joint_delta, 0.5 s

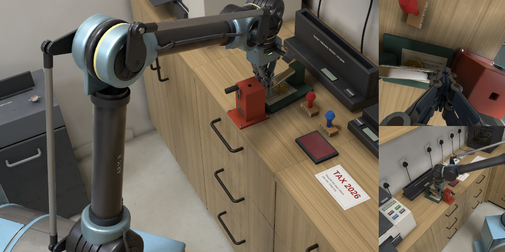R joints -70 16 114 -1 90 107, 472 598 862, 0 0 -100, -60 -80 0, 0. Camera 784 -616 1911, -30 66 -69, 94 34 -8

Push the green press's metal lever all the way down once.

R502517528501505498500
